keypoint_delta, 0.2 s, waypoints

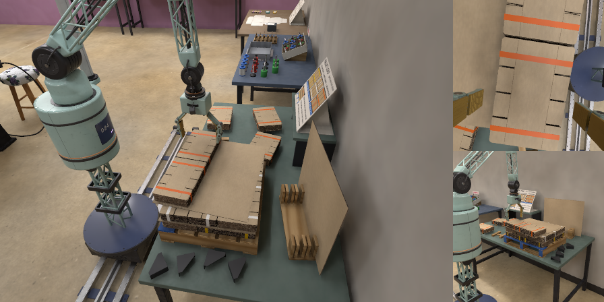R -149 792 1082, 1 100 0, -96 1 26, 171. Base. Camera 1055, -2 63 78, 100 3 0

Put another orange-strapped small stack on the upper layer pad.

R551490560498502500498498500 B500499500
